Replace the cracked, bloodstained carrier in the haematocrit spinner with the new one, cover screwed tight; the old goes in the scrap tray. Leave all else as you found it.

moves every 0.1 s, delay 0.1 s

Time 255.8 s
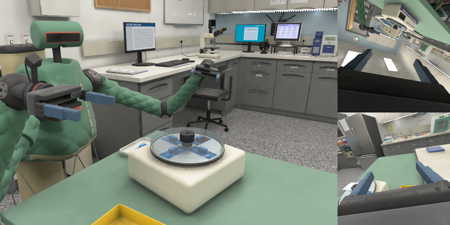C518 R463539382593507464464498407110e353645394 L542555557478507403596520480110e495633684

R499498501 L499499501
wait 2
R499499502e500500503 Le499500498
Re499500505
Re499500505 L499499502e497498499
Re499500506 Le497498499
Re499500507 Le496497498
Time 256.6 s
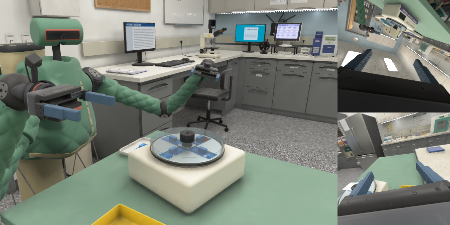C518 R463539382593507464464498407110e352645395 L542554557478507403596520480110e494632684

Re498499508 Le496496498
Re498499509 Le495495499
Re498499511 Le494494499
Re497498512 L499500501e494494499
R499499501e496498512 Le494493499
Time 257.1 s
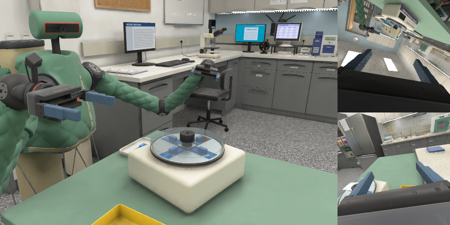C518 R463539382593507464464498407110e351645400 L543555557478507403596520480110e491629685

Re496498513 Le493492500
Re496497514 Le493491499
Re495496515 Le492491499
Re495496515 Le492491499
Re495495515 Le493491499
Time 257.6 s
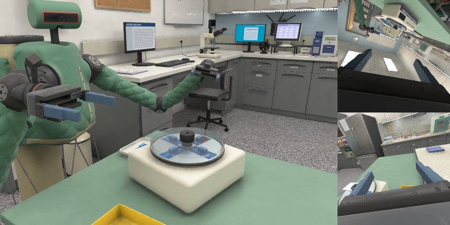C518 R463539382593507464464498407110e348643409 L542555557478507403596520480110e485623687

Re495495515 Le493491499
Re495494515 Le493490498
Re495494515 Le492490498
Re494493515 Le493490498
Re495493515 Le493490498
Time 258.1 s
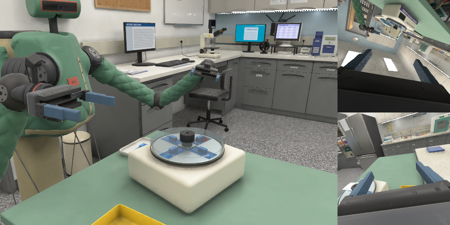C518 R463539382593507464464498407110e345640416 L542555557478507403596520480110e482619687

Re494492515 Le493489498
Re494492515 Le493489498
Re495491515 Le493489498
Re495491515 Le493489498
Re494490514 Le493489498
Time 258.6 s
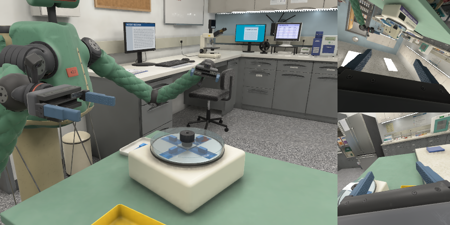C518 R463539382593507464464498407110e341636425 L542555557478507403596520480110e477613688

Re494489514 L499498501e493489497
R499498501e494489515 Le494488497
Re495489514 Le494489497
Re497491511 Le495491497
Re498493508 Le497493497
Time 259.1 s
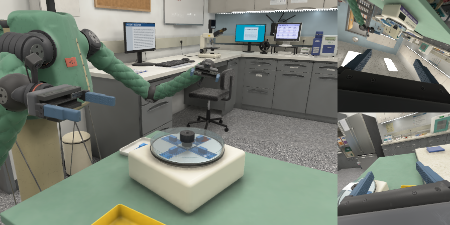C518 R463539382593507464464498407110e336631434 L542555557478507403596520480110e472606688

Re499494506 Le498494497
R499497501e500494504 L499498501e499495497
Re501495503 Le499496497
hold
hold
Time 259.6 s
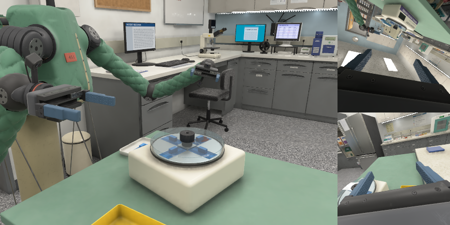C518 R463539382593507464464498407110e334627438 L542555557478507403596520480110e470603688

hold
hold
L497499489504500499500
L494500476508500498494
L491501466511500497500
L489503459513500497490
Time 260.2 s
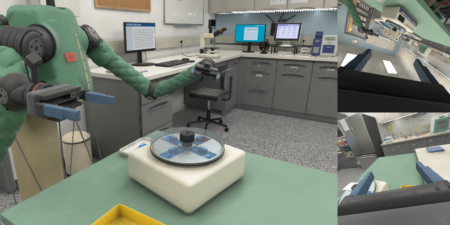C518 R463539382593507464464498407110e334627438 L541555552478513403596520481110e474601687

L489503454515500497500
L488503451517500496496
L487502450518500496500
L487502449518500496495
L488502450518499496500
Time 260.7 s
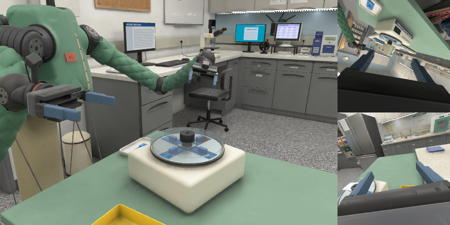C518 R463539382593507464464498407110e334627438 L535558523480544412597518487091e495585671

L488502449517499496496
L488502451517500496500
L487502451517500496496e527471442
L488501452517500496500e523471439
L487501451518500496496
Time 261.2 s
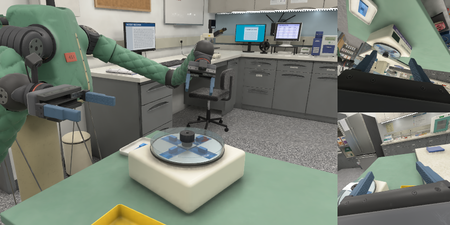C518 R463539382593507464464498407110e334627438 L529560498484569429599515492083e508572649

L488501452518500496500
L488501452517500496495
L487500451517500496500
L488500452517500496496
L488500451517500495500
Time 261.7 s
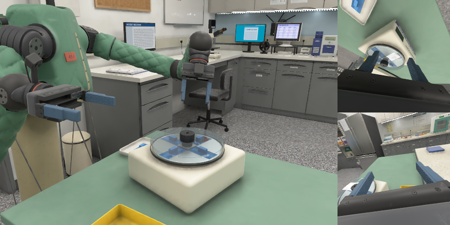C518 R463539382593507464464498407110e334627438 L522562471489589455599510496074e516553614

L488500453516500495496
L488499454516500496500e485469425
L489498458515500496500e480472427
L490498464513500497500e478476436
L492498472510500497496e479480449
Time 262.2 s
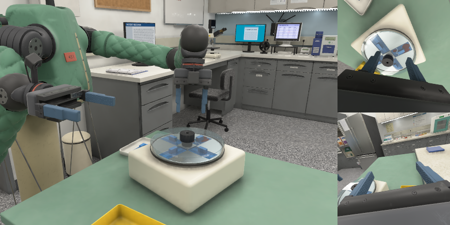C518 R463539382593507464464498407110e334627438 L516563444497599485600503497066e510535576

L494499478508500498500
L495498483506500498500e482483462
L496498491e489487477
L498498498501500499500
hold
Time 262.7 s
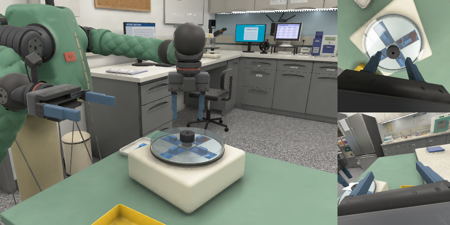C518 R463539382593507464464498407110e335627438 L513563432500600500600500498062e502525558

hold
L499498501
hold
L498497501
L498496502
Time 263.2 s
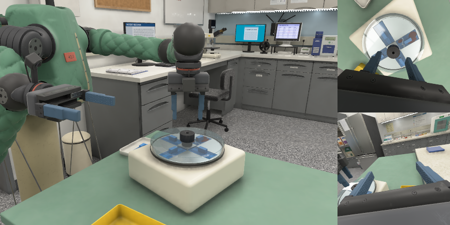C518 R463539382593507464464498407110e334627438 L513563432500600500600500498062e502524558

hold
hold
hold
L500508498
L500517496
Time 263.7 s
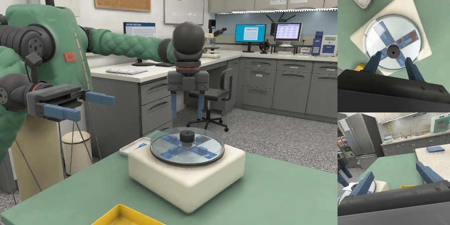C518 R463539382593507464464498407110e335627438 L513564432500600500600500498062e502525558

L500525497
L500527499
L499524501
L499517501
L499508501
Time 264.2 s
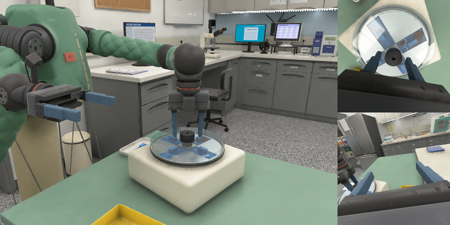C518 R463539382593507464464498407110e335627438 L513577430500600500600500498062e501531557

hold
hold
L499498502500500500460
L499499502500500500460
L499499501500500500460
L500498501500500500490
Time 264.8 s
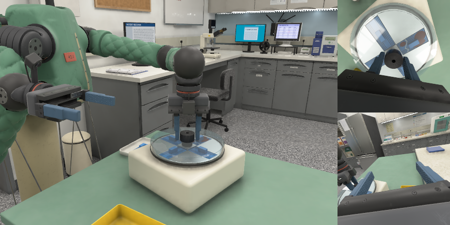C518 R463539382593507464464498407110e335627438 L513578431500600500600500498044e501532557

L500498501500500500490
L500498501500500500490
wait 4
L500498501500479500500
L500498501499459500500
L500498501499451500500e493512491
L499498501499450500500
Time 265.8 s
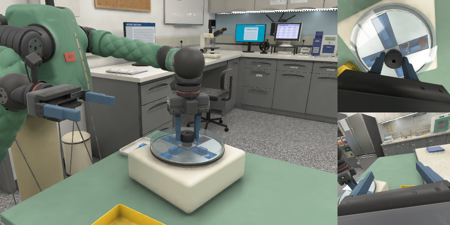C518 R463539382593507464464498407110e335627438 L513578431500600500596500526044e501532557

L499498501499451500500
L499498501499451500500
L499498501499452500500
L499498501499453500500
L499498501499452500500e497496492
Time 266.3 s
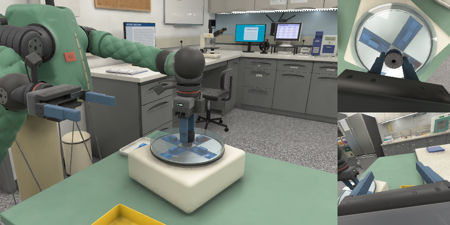C518 R463539382593507464464498407110e334627438 L513578431500600500528500596044e499538556

L499498501499452500500
L499498501499452500500
L499498501499452500500
L499498500499452500500
L499498500499452500500
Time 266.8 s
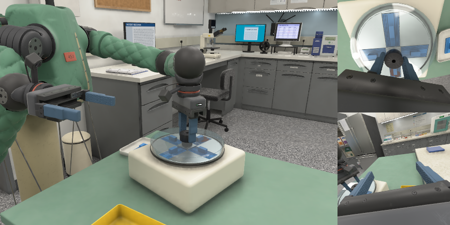C518 R463539382593507464464498407110e334627438 L513578431500600500440500580044e499539556

L499498500499452500500
L499498500499455500511
L499498500499472500500
L500498500499493500500
L500498500499521500500
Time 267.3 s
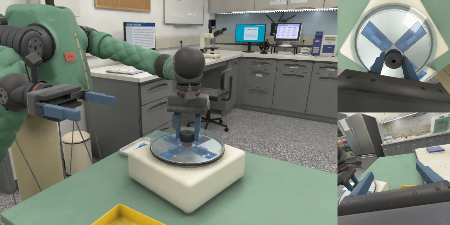C518 R463539382593507464464498407110e334627438 L513578431500600500402500522044e498542555

L499499501500544500500
L499498502500553499500
L498497502499555500500
L499498502500555500500e497495494
L499498501500554500500
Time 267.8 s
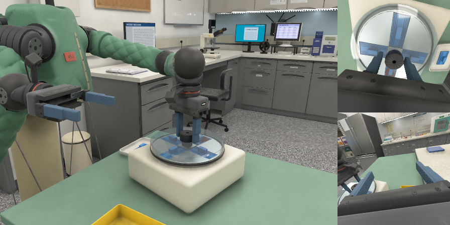C518 R463539382593507464464498407110e334627438 L513578430500600500443500582055e499537556

L499498501500555500500
L499498501499555500500
L499498502499554500500
L499498502500555500500
L500498501500554500500
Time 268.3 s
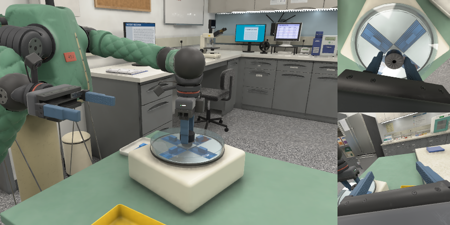C518 R463539382593507464464498407110e335627438 L513578430500600500541500591055e501533557

L499498501500555500500
L499498502499554500500e497498494
L499498502499554500500
L499498502500554500500
L499497501500554499500
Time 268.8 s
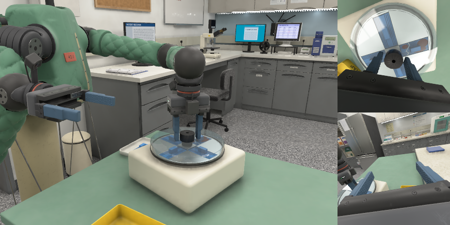C518 R463539382593507464464498407110e335627438 L513578431500600500599500513055e501529557

L499498501499555500500
L499498502500555500500
L499498502500555500500e495501492
L499498501500556500500
L499499501500555500500
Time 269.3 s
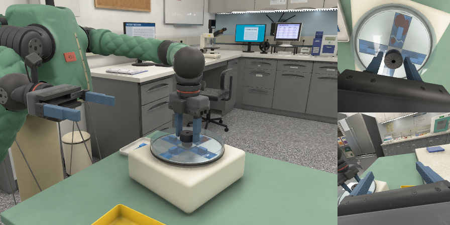C518 R463539382593507464464498407110e335627438 L513578431500600500553500415055e502526557

L499498501500554500500
L499498501500554500500
L499498502500554500500
L499498502500554500500
L499498502499556500500
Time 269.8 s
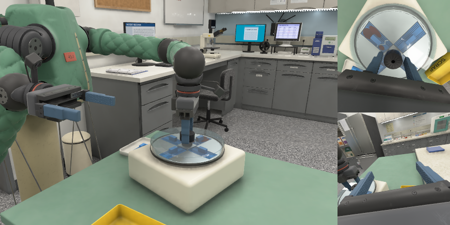C518 R463539382593507464464498407110e334627438 L513578430500600500466500406055e502524557

L499498501499555500500e495504491
Re502500499 L499498501500551500473
L499498501500532500500
L499499502500513500500
hold
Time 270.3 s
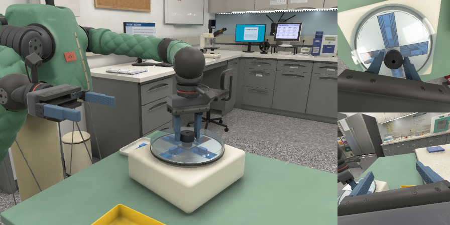C518 R463539382593507464464498407110e334627438 L513578431500600500405499468042e502524557

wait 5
L499497502
hold
hold
L499496502500478500500
L499496502500455500500
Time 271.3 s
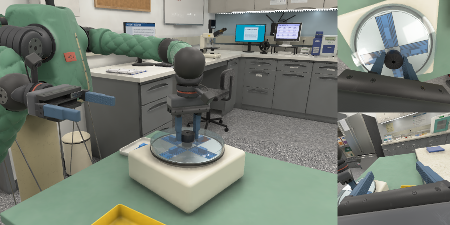C518 R463539382593507464464498407110e335627438 L513578431500600500406500467042e502524558

L499496502500446500500
L499496502500446500500
L499496502500447500500
L499496502500446500500
L499496502500445500500
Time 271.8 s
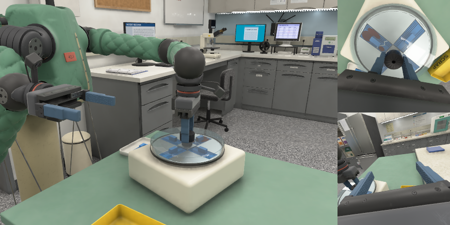C518 R463539382593507464464498407110e335627438 L513578431500600500479500402042e502524558

L499496502500447500500
L499496501500446500500e493509491
L499496501500447500500e493510491
L499496501500445500500e494505492
L499496501500446500500e494505490
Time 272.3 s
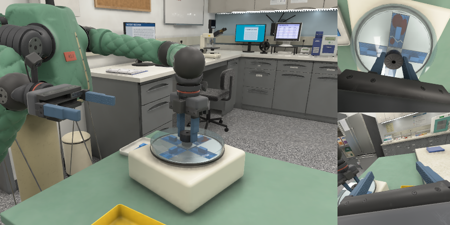C518 R463539382593507464464498407110e334627438 L513578431500600500573500431042e502527558

L499496501500447500500
L499496501499445500500
L499496501499446500500
L499496501500446500500
L499496501500447500500
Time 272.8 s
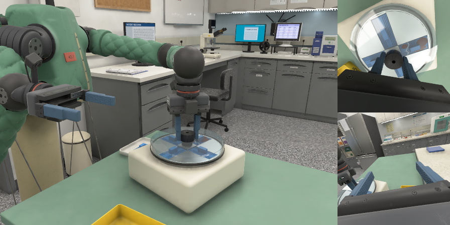C518 R463539382593507464464498407110e335627438 L513578431500600500596500528042e502529558

L500497501500447500500
L500497501500446500500e492511491
L500496501500446500500
L499496501499446500500
L499497501499445500500
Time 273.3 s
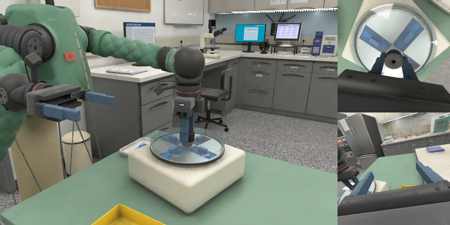C518 R463539382593507464464498407110e334627438 L513578431500600500527500596042e500533557

L499497502500445500500
L499497502500446500500
L499497501500445500500
L499497501499446500500e492512489
L499497501499446500500
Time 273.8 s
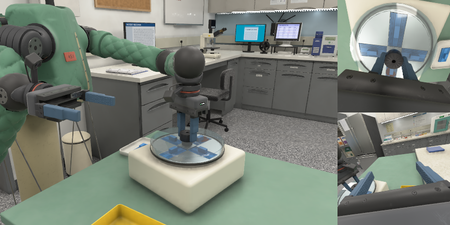C518 R463539382593507464464498407110e334627438 L513578431500600500424500565041e499538556

L499497501499450500514
L499497501499469500500
L499497501499492500500
L499498501500521500500
L499499501500543500500
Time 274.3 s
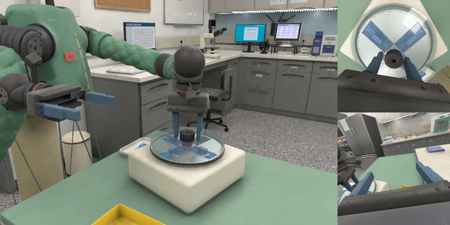C518 R463539382593507464464498407110e335627438 L513577431500600500404500527055e498541556

L499498501500552500500
L499498502500555500500
L499497502499555500500
L499498501499555500500e497496493
L499499501500555500500
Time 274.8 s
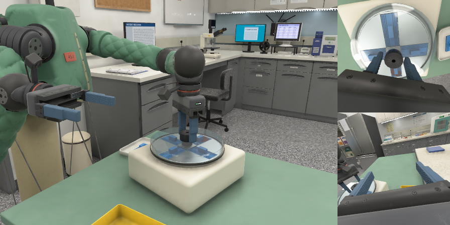C518 R463539382593507464464498407110e335627438 L513577431500600500469500595055e500535557

L499498501500555500500
L499497502500554500500
L499498502500555500500
L499498502499554500500
L499498502499554500500
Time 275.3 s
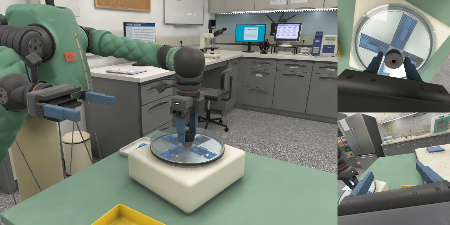C518 R463539382593507464464498407110e335627438 L513577431500600500566500575055e501531557

L500498501500555500500
L499498501500554500500e495498492
L499498501499554500500
L499498502499554500500
L499498502500555500500
